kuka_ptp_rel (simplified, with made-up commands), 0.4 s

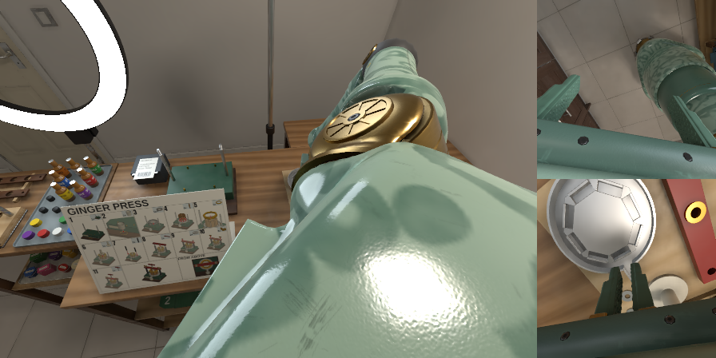R joints 51 88 -120 81 115 -25 60, 144 -618 911, 0 0 -100, -95 -30 0, 13. L joints -38 51 -8 128 58 -90 61, 154 336 940, 0 -1 -100, 0 -100 1, 110. Torso joints 537. Base. Head -63 51. Camera 54 -68 1570, 29 -57 -77, -89 -46 0

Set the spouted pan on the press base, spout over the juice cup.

R: PTP_REL {A1 -6.69, A2 -2.20, A3 -0.56, A4 -7.18, A5 23.89, A6 3.90, A7 -1.29}
L: PTP_REL {A1 -0.02, A2 0.02, A3 0.03, A4 -0.03, A5 0.01, A6 0.06, A7 -0.05}
